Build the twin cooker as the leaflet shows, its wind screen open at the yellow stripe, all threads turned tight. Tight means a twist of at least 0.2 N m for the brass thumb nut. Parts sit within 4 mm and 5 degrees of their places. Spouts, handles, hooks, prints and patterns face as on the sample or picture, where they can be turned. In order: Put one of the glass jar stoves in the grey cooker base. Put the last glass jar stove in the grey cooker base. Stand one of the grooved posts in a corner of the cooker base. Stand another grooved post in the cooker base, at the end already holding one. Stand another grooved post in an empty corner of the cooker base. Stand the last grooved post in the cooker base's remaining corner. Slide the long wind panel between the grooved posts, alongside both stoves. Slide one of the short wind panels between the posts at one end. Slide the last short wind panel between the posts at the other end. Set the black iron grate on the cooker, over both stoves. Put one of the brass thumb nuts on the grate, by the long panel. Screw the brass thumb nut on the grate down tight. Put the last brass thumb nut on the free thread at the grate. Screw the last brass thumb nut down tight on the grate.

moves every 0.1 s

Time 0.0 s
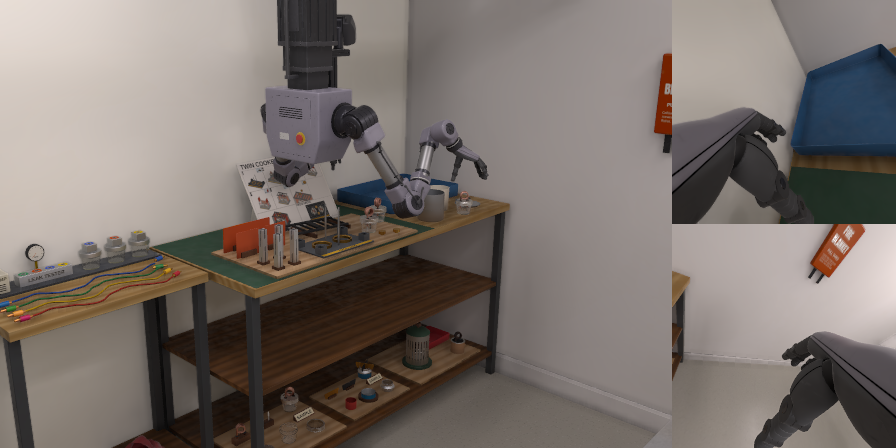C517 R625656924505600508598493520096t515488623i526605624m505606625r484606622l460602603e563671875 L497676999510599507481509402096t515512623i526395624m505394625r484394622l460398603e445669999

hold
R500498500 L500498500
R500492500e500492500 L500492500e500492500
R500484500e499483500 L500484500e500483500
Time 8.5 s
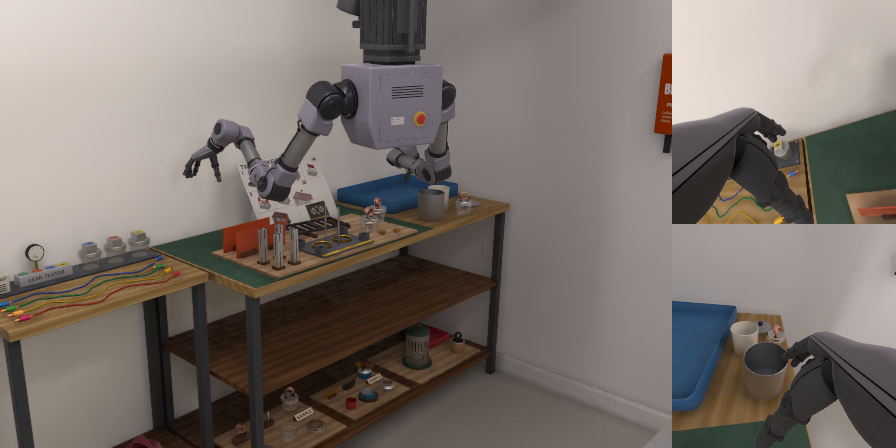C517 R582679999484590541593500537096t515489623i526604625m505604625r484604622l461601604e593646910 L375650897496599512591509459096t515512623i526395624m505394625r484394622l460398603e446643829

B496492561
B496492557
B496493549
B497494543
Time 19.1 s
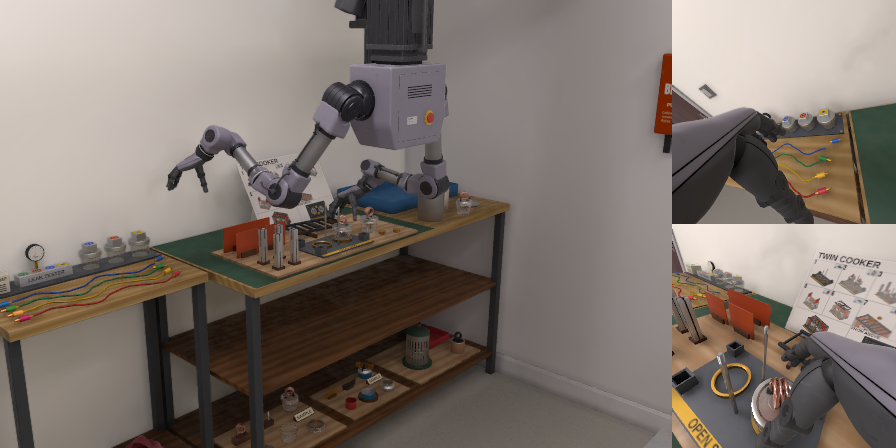C517 R504700946479590462412500548096t515489623i526602626m505604625r484604622l461600604e588656891 L370650856493599510598509482096t515512623i526395624m505394625r484394622l460398603e456643805

R504472505503494499500
R507479509506490499500
R509489512509487499500
R510496513510485498500t500499500
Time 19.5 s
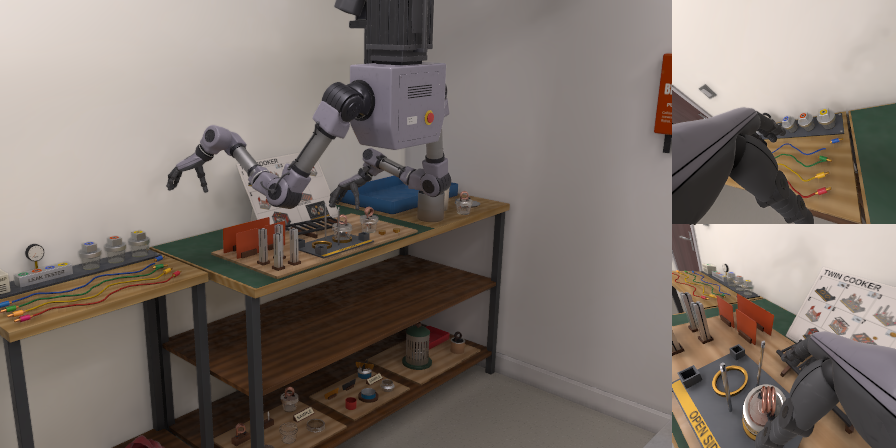C517 R507691949485593467407498536096t515490623i526602626m505604625r484604622l461601604e591654897 L370650856493599510598509482096t515512623i526395624m505394625r484394622l460398603e456643805

R510498513510485498500i500502499
R510499513510485498500
R511500513510485499500
R511499514510485499500
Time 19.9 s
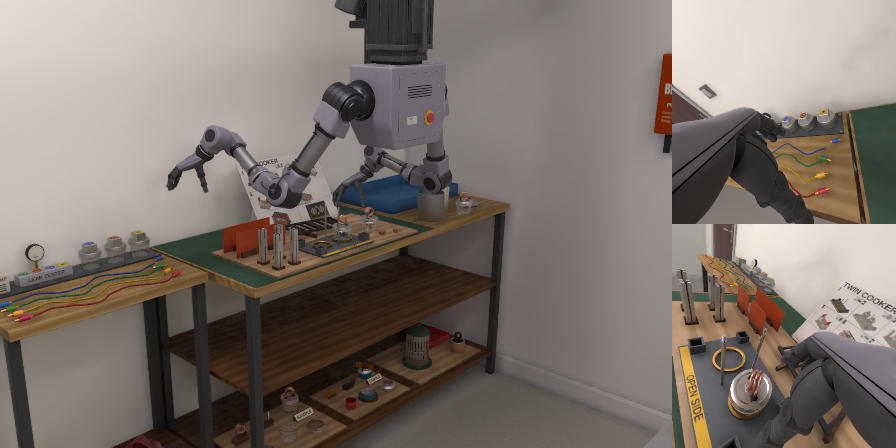C517 R512690955494598479401497514096t515489623i525600626m505604625r484604622l461601604e593652904 L370650856493599510598509482096t515512623i526395624m505394625r484394622l460398603e456643805

R512499514510485499500
R511500513510485500500
R512500513511485501500
R512499514511486501500
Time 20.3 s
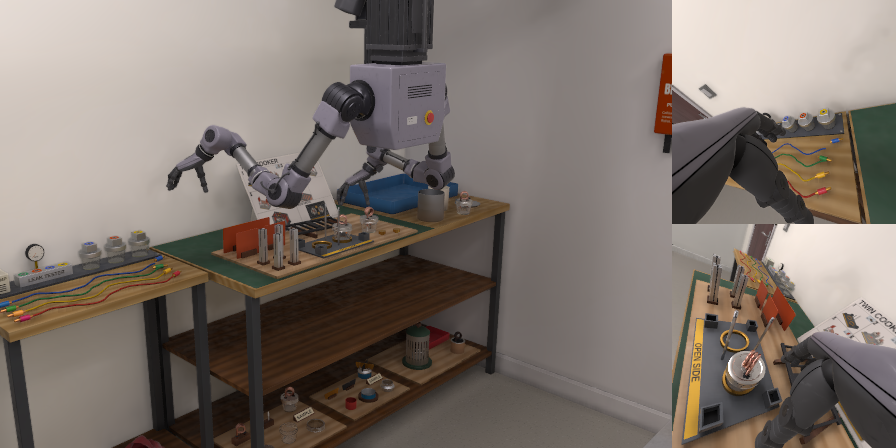C517 R517690961497600494400496491096t515489623i525600626m505604625r484604622l461601604e596650909 L370650856493599510598509482096t515512623i526395624m505394625r484394622l460398603e456643805

R512499513510486501500
R512500514510485502500
R512500514510485503500
R513500513510485504500
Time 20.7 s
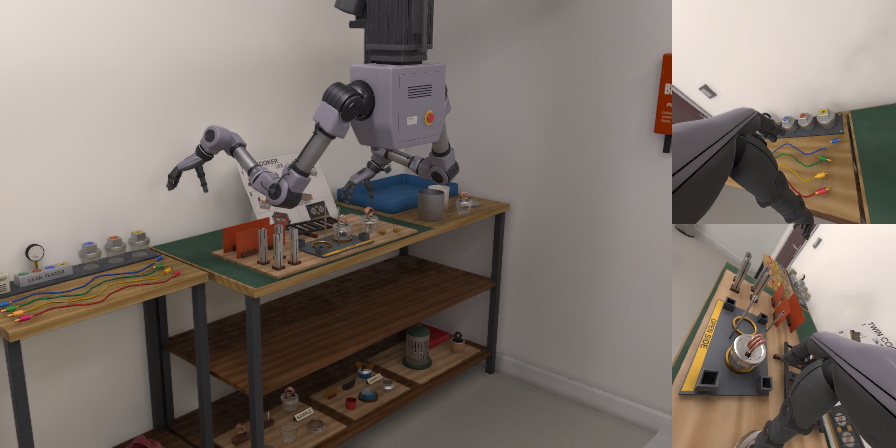C517 R522690968494599508405497470096t515489623i525600626m505604625r484604622l461601604e601647914 L370650856493599510598509482096t515512623i526395624m505394625r484394622l460398603e456643805

R513500513510485504500
R513500514509485504500
R512500514509485505500
R513500514509485505500
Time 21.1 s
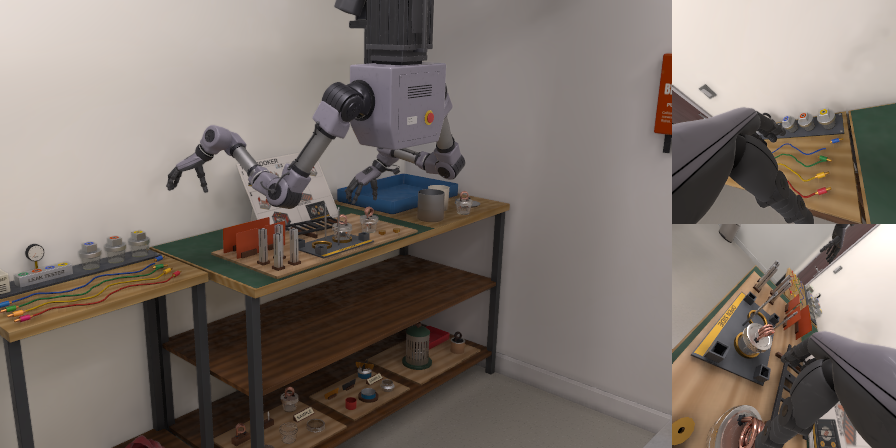C517 R527690974484597520414497448096t515489623i525600626m505604625r484604622l461601604e608642920 L370650856493599510598509482096t515512623i526395624m505394625r484394622l460398603e456643805

R514500513509486505500
R513500514509486505500
R511500512508487504500
R508500509506490503500
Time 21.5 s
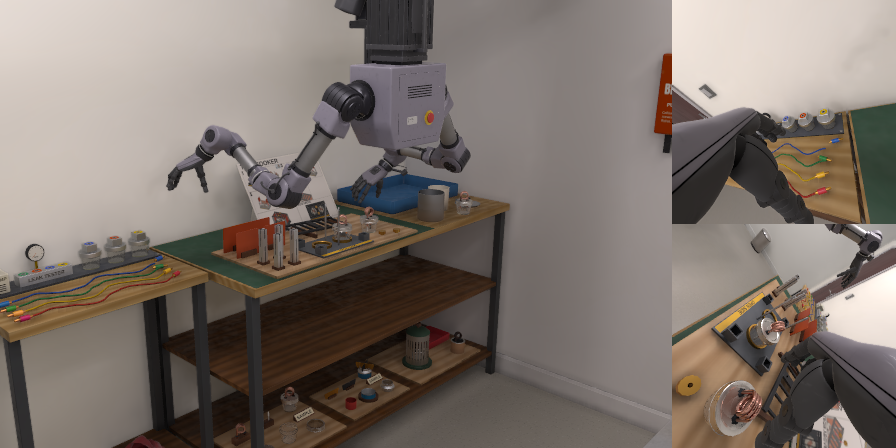C517 R532690980473592528427499432096t515489623i525600626m505604625r484604622l461601604e613637924 L370650856493599510598509482096t515512623i526395624m505394625r484394622l460398603e456643805

hold
hold
R500500500500500500500
hold
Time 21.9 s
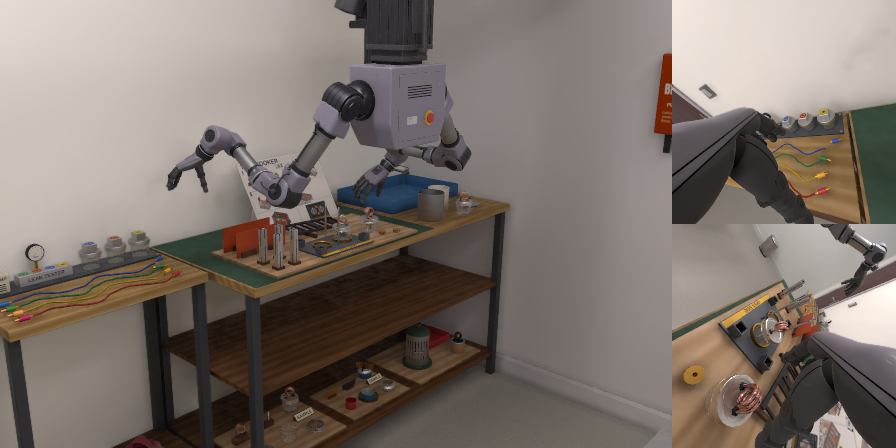C517 R533689981470591529430500429096t515489623i525600626m505604625r484604622l461601604e614636925 L370650856493599510598509482096t515512623i526395624m505394625r484394622l460398603e456643805

R500501500
R500505501500499500500
R501509503
R501518505500498500500
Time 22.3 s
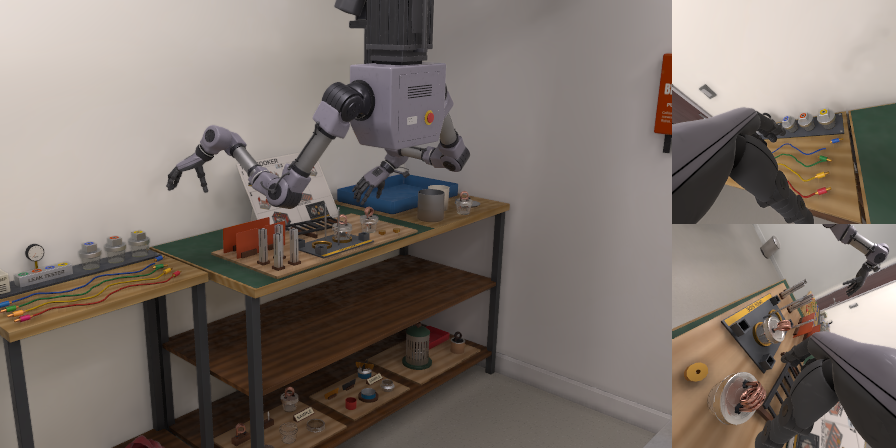C517 R533692982470591529431500428096t515489623i525600626m505604625r484604622l461601604e612637925 L370650856493599510598509482096t515512623i526395624m505394625r484394622l460398603e456643805

R501526505500498500500
R500531503
R501532502
R501529501
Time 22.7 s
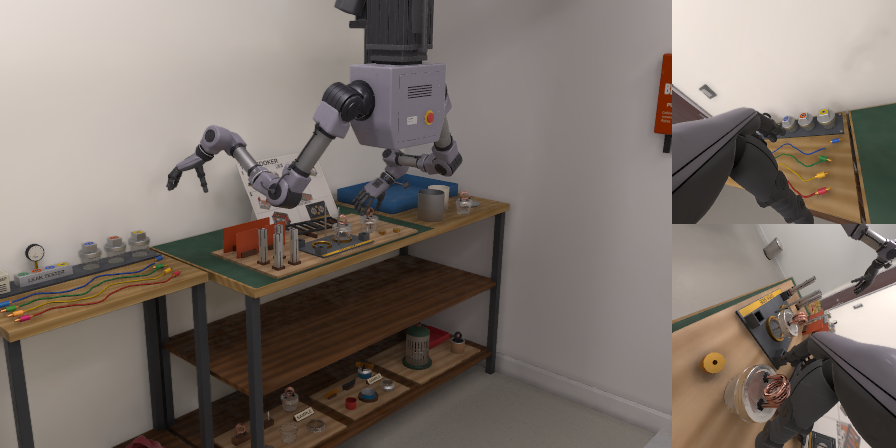C517 R534705983469591528432500427096t515489623i525600626m505604625r484604622l461601604e605641924 L370650856493599510598509482096t515512623i526395624m505394625r484394622l460398603e456643805

R500522500
R500517500
R500512500
R500506500
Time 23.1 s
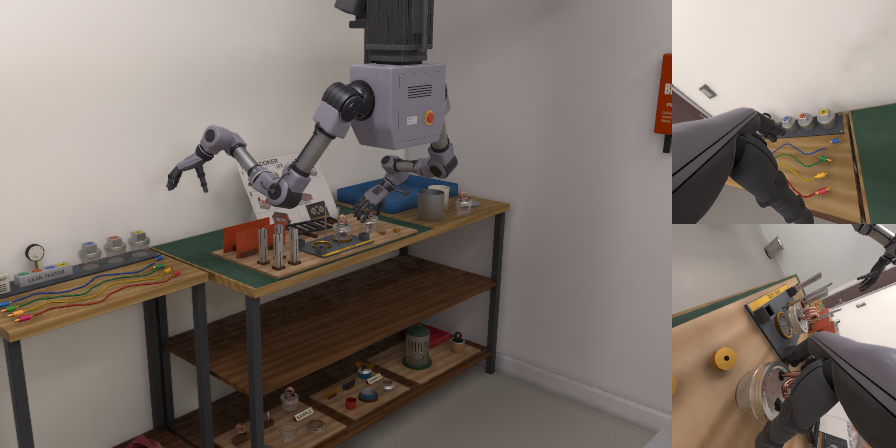C517 R534712983470591528432500427096t515489623i525600626m505604625r484604622l461601604e600643923 L370650856493599510598509482096t515512623i526395624m505394625r484394622l460398603e456643805

R500501500500499500500
R500500500
hold
Rt500506501i500502499m500498500r500499500l500499501
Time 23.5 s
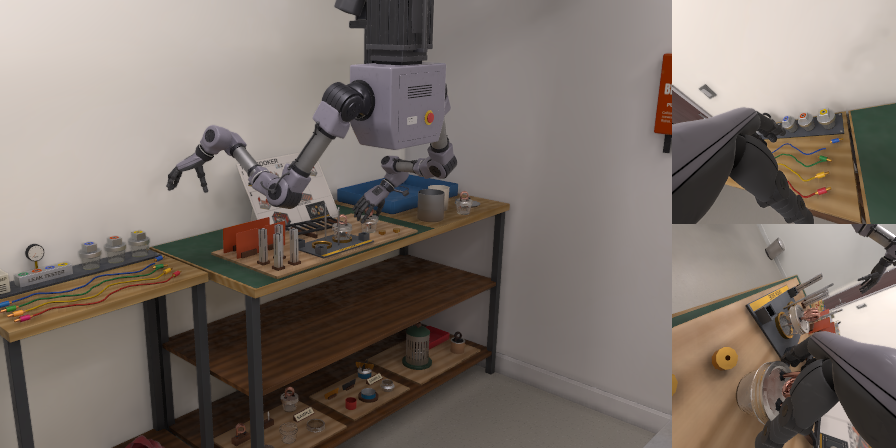C517 R534712983469591528433500426096t515490623i525600626m505604625r484604622l461601604e600643923 L370650856493599510598509482096t515512623i526395624m505394625r484394622l460398603e456643805

R501501500t500509501i500499499m500494500r500496500l501496502
R501503500i500500499r500496500l501497501
Rt500506500m500494500r500496500
Rt500505500i501507498m500494500r500496500
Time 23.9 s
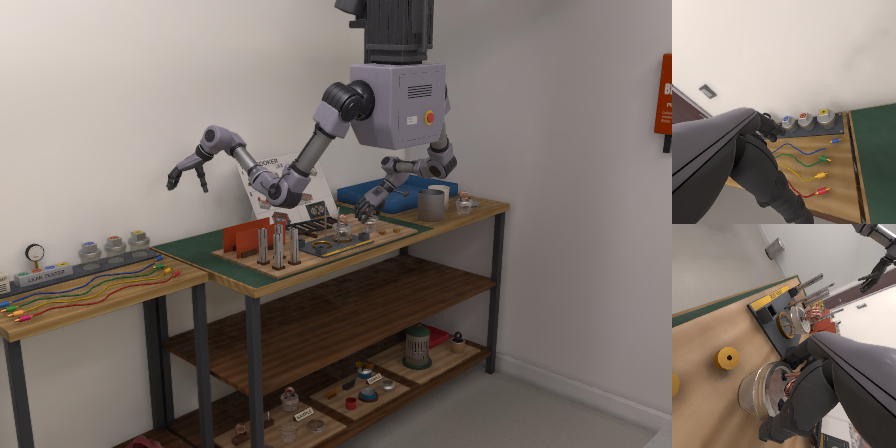C517 R534713983469591528433500426083t515499624i525596627m505597625r485599622l461597605e600643923 L370650856493599510598509482096t515512623i526395624m505394625r484394622l460398603e456643805

Rt500501500m500494500r500496500l500498501
Rm500495500r500496500l501496502
Rt500499500m500495500r500496500l502493503
Rt500510501i500499500m500498500l501497501
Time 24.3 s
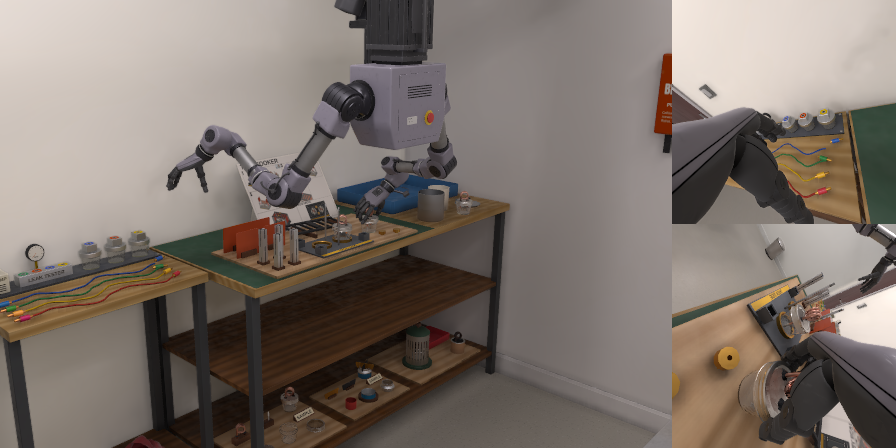C517 R534713983469591528433500426082t515499624i525601626m505592625r485594622l463591608e599643923 L370650856493599510598509482096t515512623i526395624m505394625r484394622l460398603e456643805

Rt501519500i500495501m500497500
Rt501525499i500492502m500495500
Rm500492500l500501500
Ri500493501m500490499l500500501
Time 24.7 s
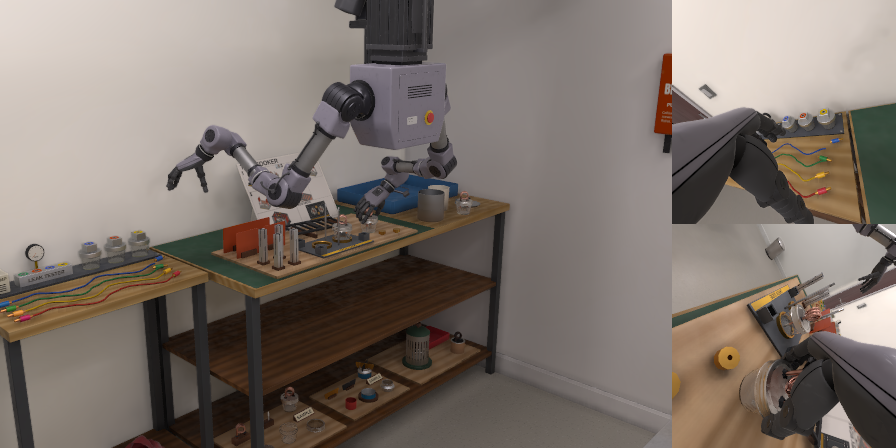C517 R534713983469591528433500426076t515505624i525597627m505594625r485593622l462593607e600643923 L370650856493599510598509482096t515512623i526395624m505394625r484394622l460398603e456643805

hold
R500499500
R500495500
R500490500
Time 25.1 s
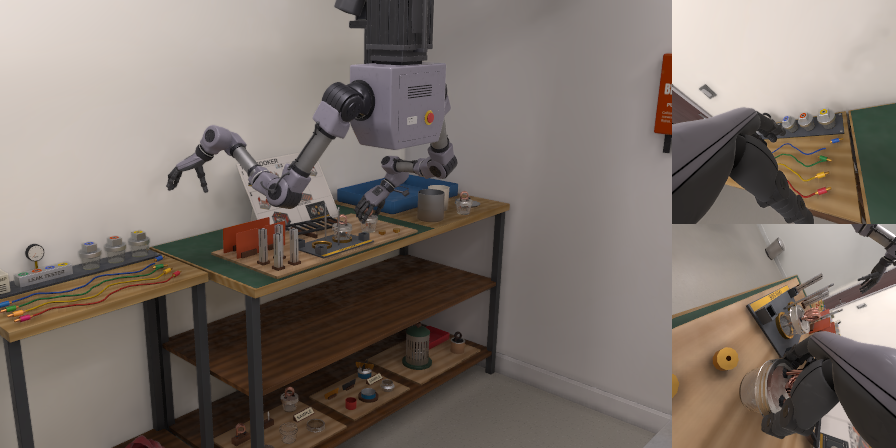C517 R534712983469591528433500426075t515505624i525596627m505595625r485593622l463590609e600643923 L370650856493599510598509482096t515512623i526395624m505394625r484394622l460398603e456643805

R500483500500501500500
R499476500500502500500
R498469501501507500500
R496464501501512500500
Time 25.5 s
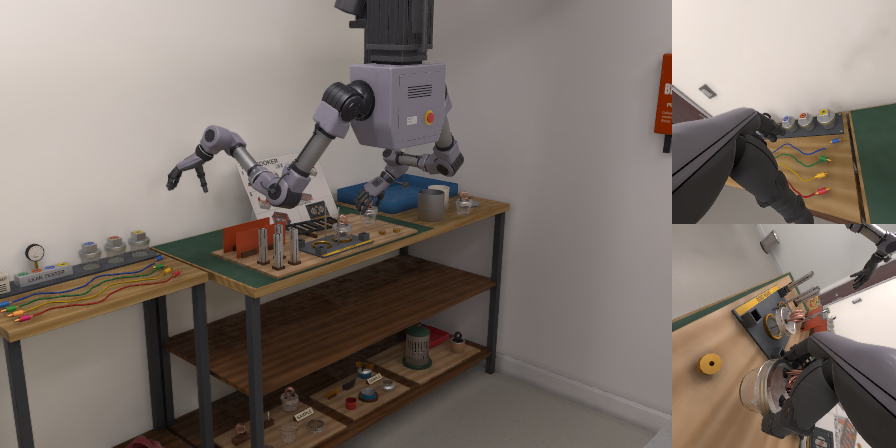C517 R533701983472591531427501431075t515505624i525596627m505595625r485593622l463590609e606641923 L370650856493599510598509482096t515512623i526395624m505394625r484394622l460398603e456643805

R495463499500516500500
R494463498499518500500
R494464499500518501500
R493463499500518501500
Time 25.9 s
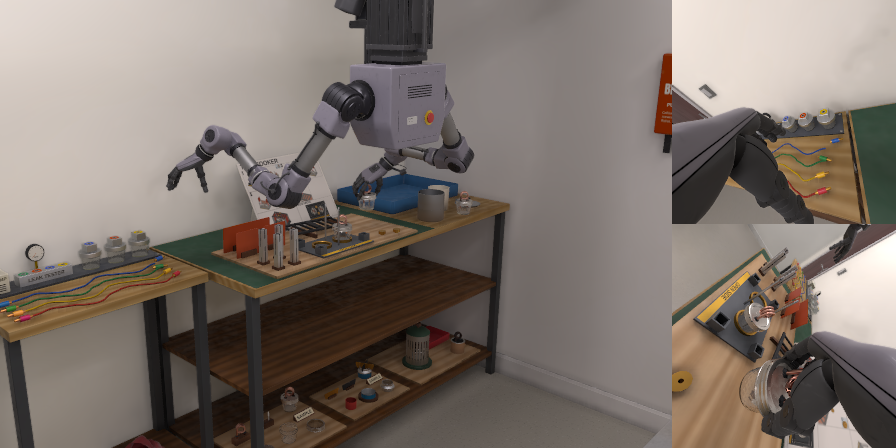C517 R531685983480591537412500452075t515505624i525596627m505595625r485593622l463590609e616637922 L370650856493599510598509482096t515512623i526395624m505394625r484394622l460398603e456643805

R493463499500518501500
R493465499500518500500
R494466500500517500500
R494468500500516500500
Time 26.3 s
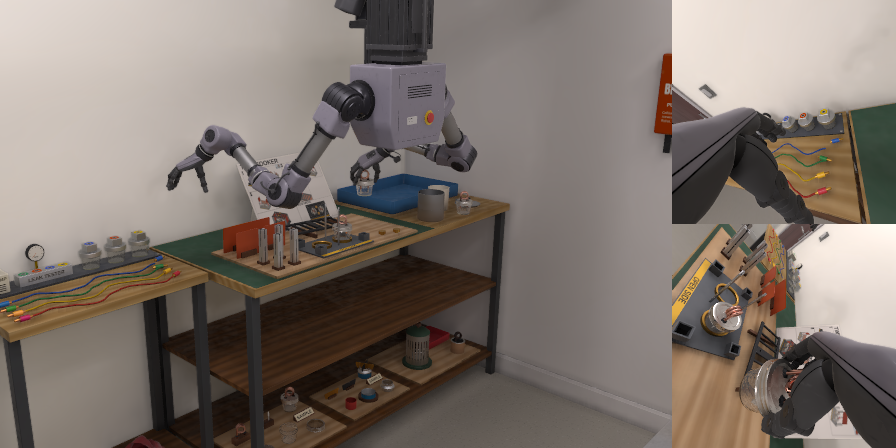C517 R529670983490591540403500476075t515505624i525596627m505595625r485593622l463590609e619636921 L370650856493599510598509482096t515512623i526395624m505394625r484394622l460398603e456643805

R496476500500512500500
R497485500500507500500
hold
R500498500500501500500
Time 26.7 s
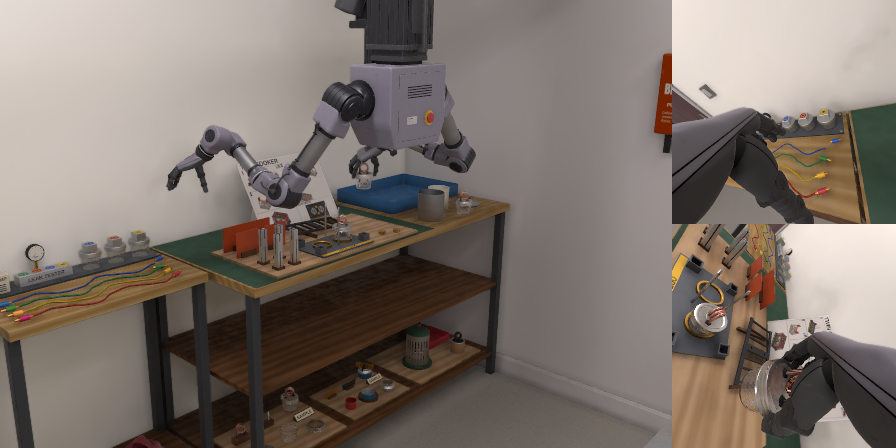C517 R528665983494591541401500485075t515505624i525596627m505595625r485593622l463590609e617637921 L370650856493599510598509482096t515512623i526395624m505394625r484394622l460398603e456643805

hold
hold
hold
B499506500
B498517500
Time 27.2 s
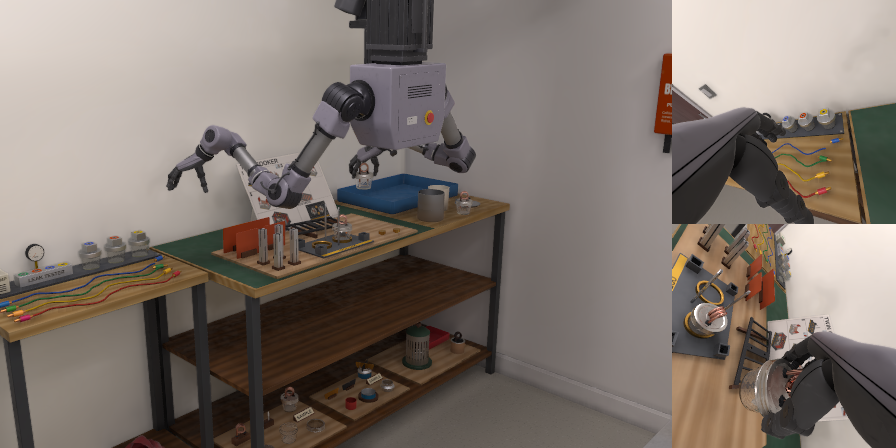C517 R528665983494591541401500485075t515505624i525596627m505595625r485593622l463590609e617637920 L370650856493599510598509482096t515512623i526395624m505394625r484394622l460398603e456643804

B497530500
B496541500
B495549500
B494557500
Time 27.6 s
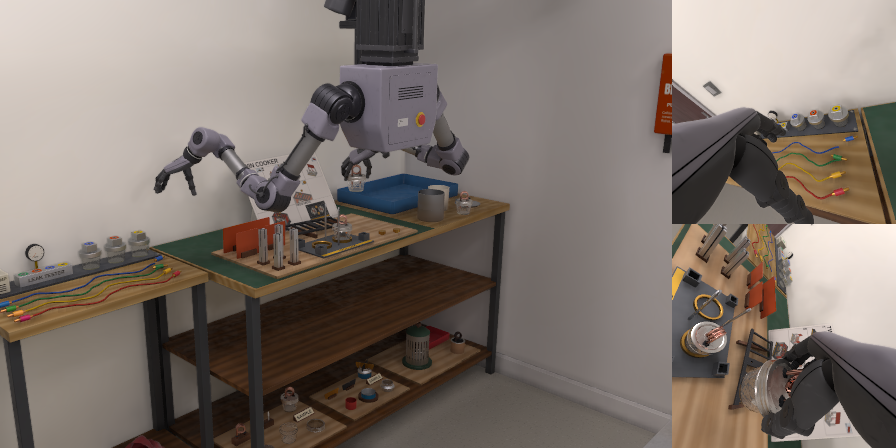C517 R518665970494591541401500485075t515505624i525596627m505595625r485593622l463590609e607637908 L360650843493599510598509482096t515512623i526395624m505394625r484394622l460398603e446643792

B493563500
B493567500
B493568500
B493565500
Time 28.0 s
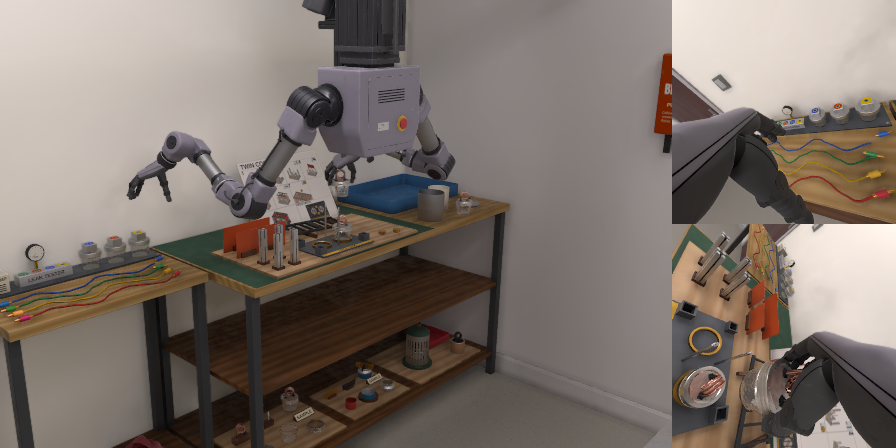C517 R501665948494591541401500485075t515505624i525596627m505595625r485593622l463590609e590637886 L343650821493599510598509482096t515512623i526395624m505394625r484394622l460398603e429643770

B493561500
B494555500
Rt500519499i500495501m500488500 B495546500
B497536500
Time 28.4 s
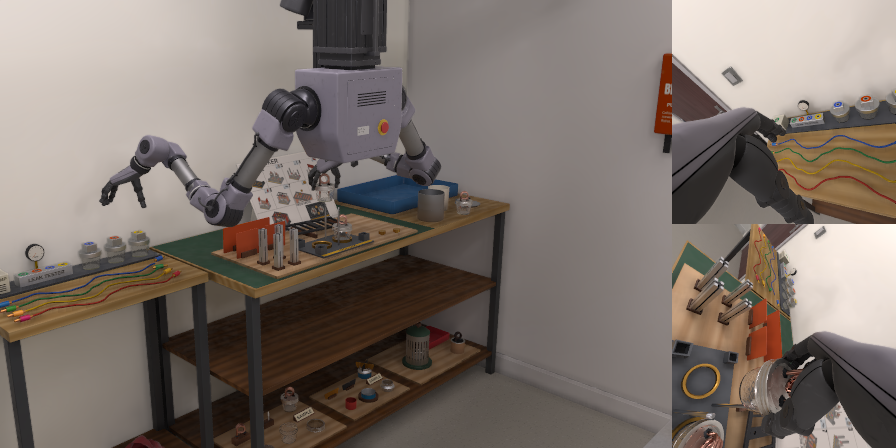C517 R486665928494591541401500485075t515505624i525596627m505595625r485593622l463590609e576637867 L328650802493599510598509482096t515512623i526395624m505394625r484394622l460398603e415643751

B498525500
R500499501 B499514500
hold
hold
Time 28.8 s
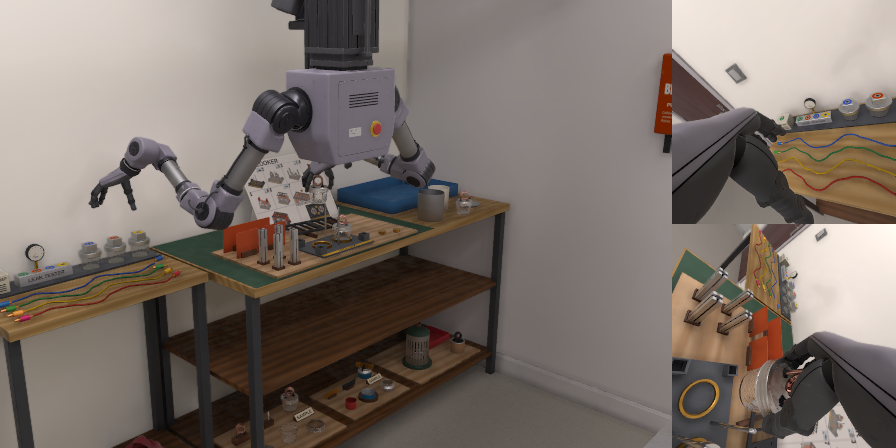C517 R482665923494591541401500485075t515506624i525596627m505595625r485593622l463590609e571637861 L324650796493599510598509482096t515512623i526395624m505394625r484394622l460398603e410643745

hold
hold
hold
hold
R500504500
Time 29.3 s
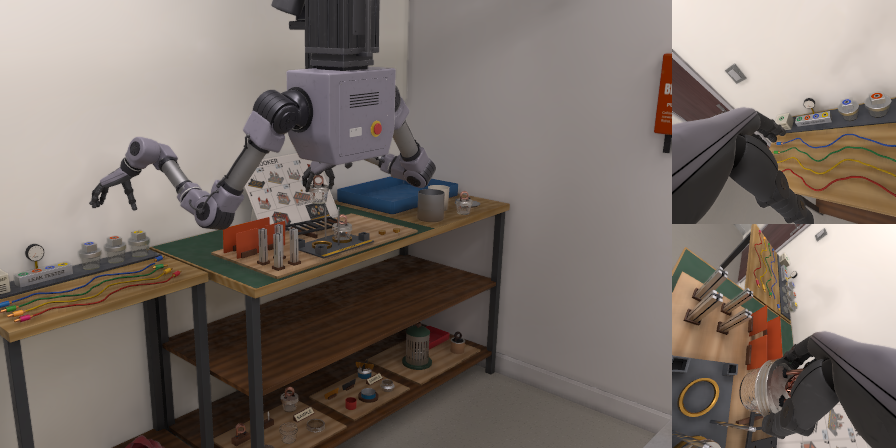C517 R482665923494591541401500485075t514506624i525596627m505595625r485593622l463590609e571637861 L324650797493599510598509482096t515512623i526395624m505394625r484394622l460398603e410643746

R500510500
R501519499
R502528500
R502538499500501500500
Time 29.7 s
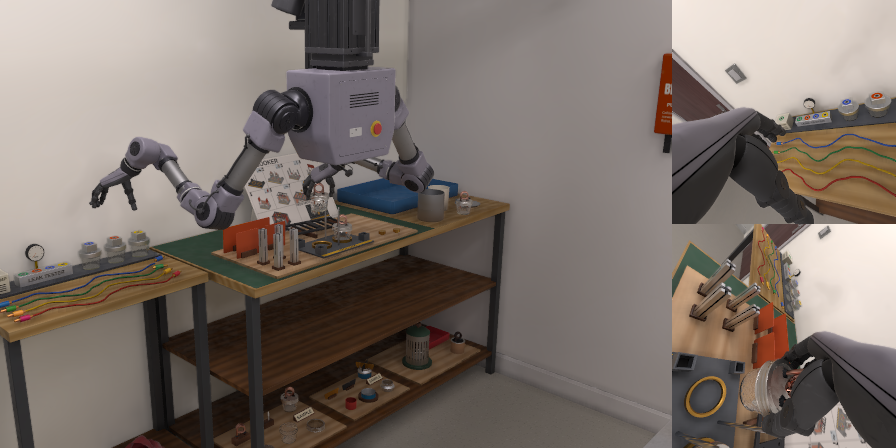C517 R483675923494591541401500485075t514506624i525596627m505595625r485593622l463590609e569640857 L324650796493599510598509482096t515512623i526395624m505394625r484394622l460398603e410643746

R502545499
R502549499
R502548499
R502540499
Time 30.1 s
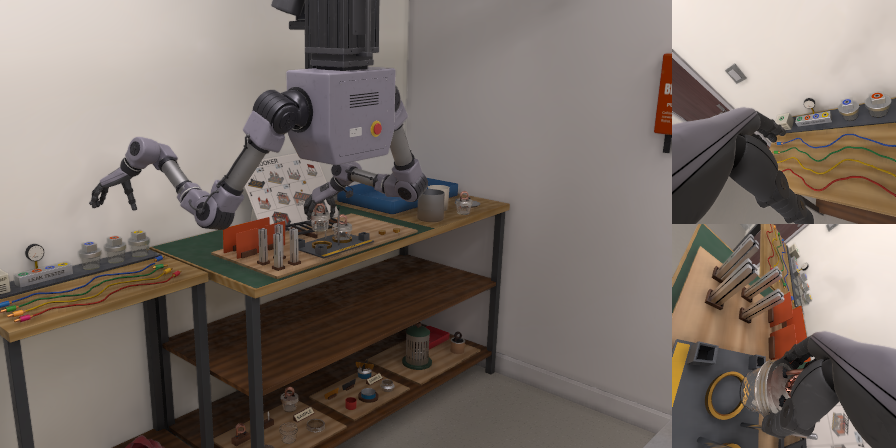C517 R483695923494591541401500486075t514506624i525596627m505595625r485593622l463590609e563647849 L324650796493599510598509482096t515512623i526395624m505394625r484394622l460398603e410643746

R502533500501501500500
R501521500
R501514500
hold
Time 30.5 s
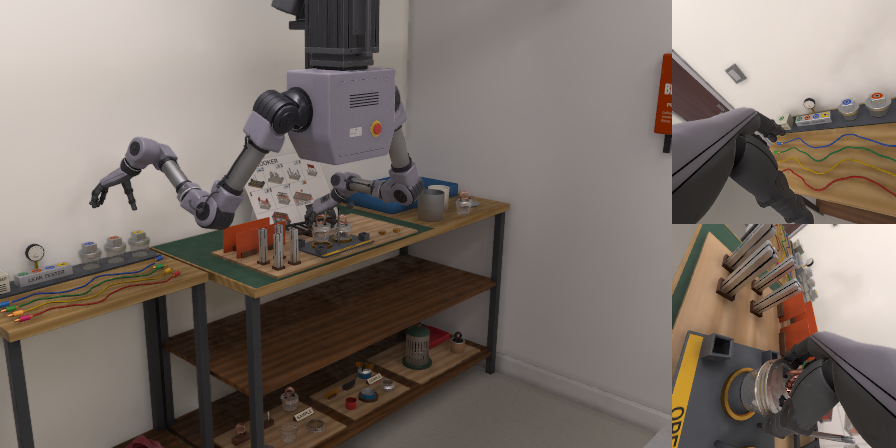C517 R484704923495591542401500487075t514506624i525596627m505595625r485593622l463590609e560649846 L324650796493599510598509482096t515512623i526395624m505394625r484394622l460398603e410643746

R500501500
R500499500
hold
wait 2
R500499501
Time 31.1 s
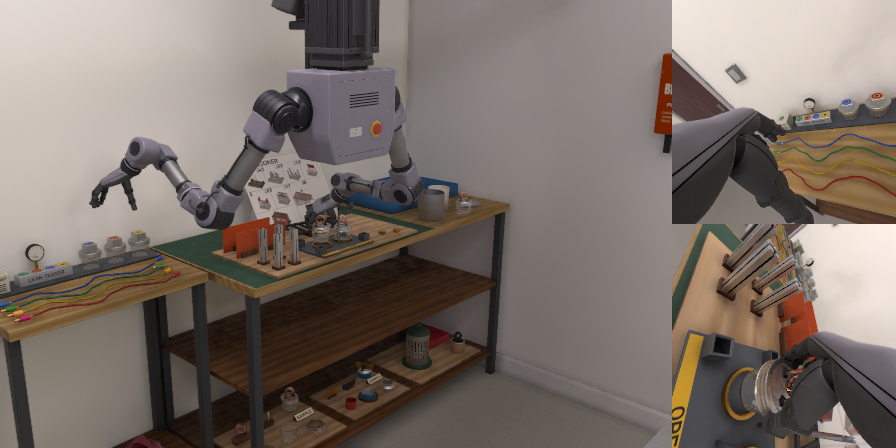C517 R484704923495591542401500487075t514506624i525596627m505595625r485593622l463590609e559649846 L324650796493599510598509482096t515512623i526395624m505394625r484394622l460398603e410643746

Rt502519499i501495501m499487499
hold
hold
R502503500499502501500
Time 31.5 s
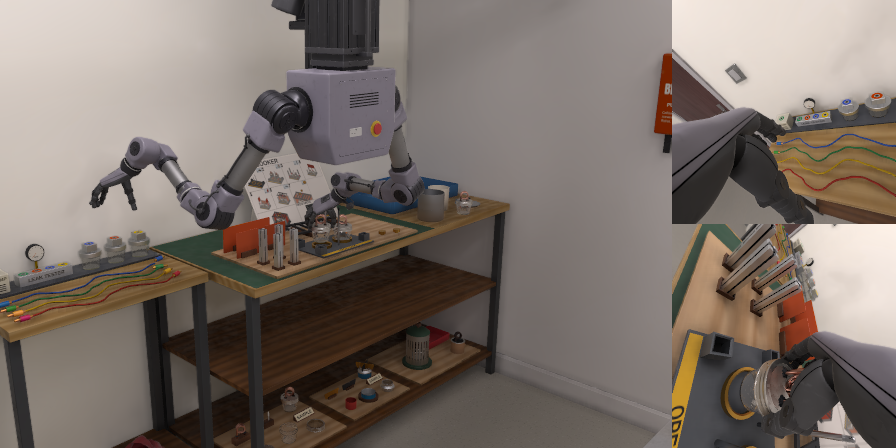C517 R484704923495591542401500487075t515505625i525596627m505595625r485593622l463590609e559649846 L324650796493599510598509482096t515512623i526395624m505394625r484394622l460398603e410643746

R503507500499504501500
R503511500499504500500
R501512499
R500510500
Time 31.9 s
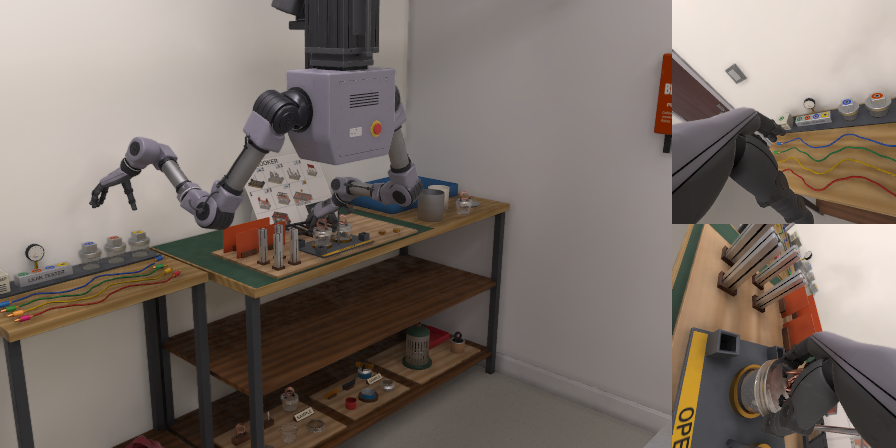C517 R485709923496591541400500491075t515505625i525596627m505595625r485593622l463590609e558650844 L324650796493599510598509482096t515512623i526395624m505394625r484394622l460398603e410643746

R500507500t500519499i501495501
R499503500i501495501
Ri501495501
Ri501495501
Ri501495501
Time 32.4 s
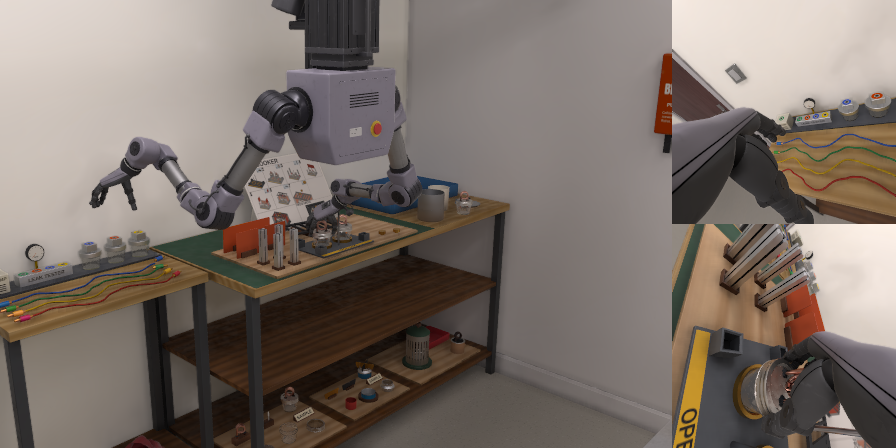C517 R485710923496591541400500491075t515505625i525597627m505595625r485593622l463590609e557650844 L324650796493599510598509482096t515512623i526395624m505394625r484394622l460398603e410643746

R500500500t500514500i501497501m500490500
Rt500505500i500499500m500497500l500501500
Rt500499500i500499500m500501500
R501500500i500499500r500501500
Ri500501500m500501500r500502500l500501500
Rt500499500i500502500m500501500l500501500
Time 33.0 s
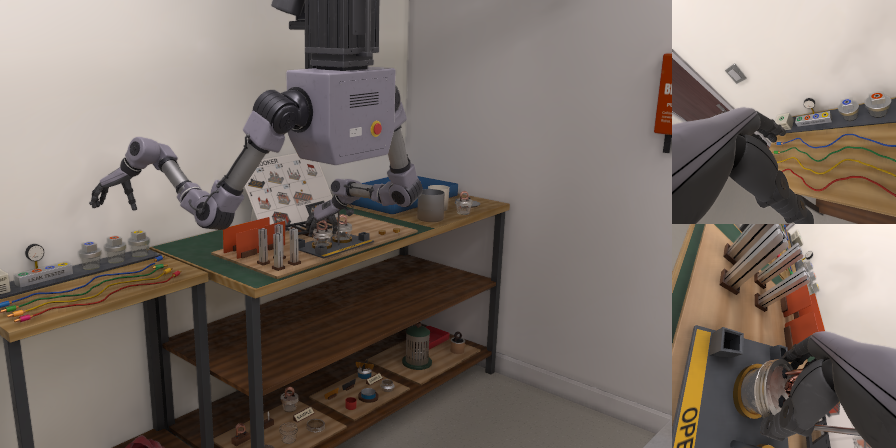C517 R485710923496591541400500491079t515503624i525597627m505597625r485594622l463591608e558650844 L324650796493599510598509482096t515512623i526395624m505394625r484394622l460398603e410643746

Rt500498500i500503499m500503500r500504500l499503499
Rt500492500i500504499m500505500r499506500l499506497
Rt500490500i501505499m500503500
Rt500493500i501507498l499504498
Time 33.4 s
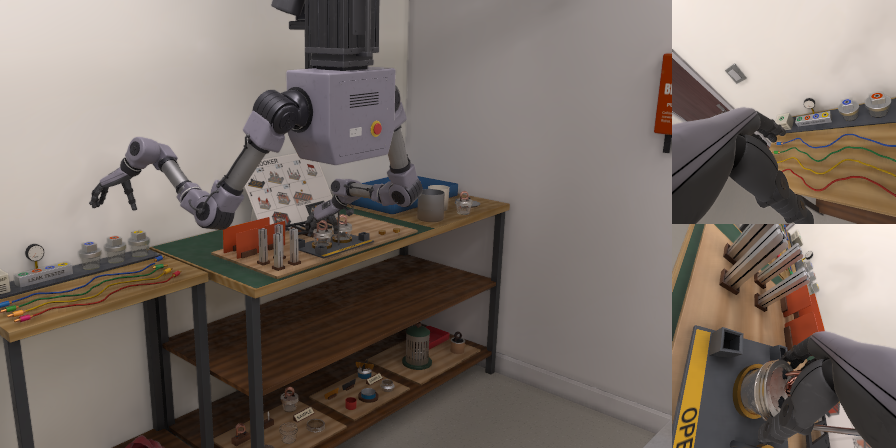C517 R485710923496591541400500491091t515495625i525601626m505601625r484600622l462594607e558650844 L324650796493599510598509482096t515512623i526395624m505394625r484394622l460398603e410643746

Rt500498500
R499496500i500503499
R500490500
R500480500i500499500
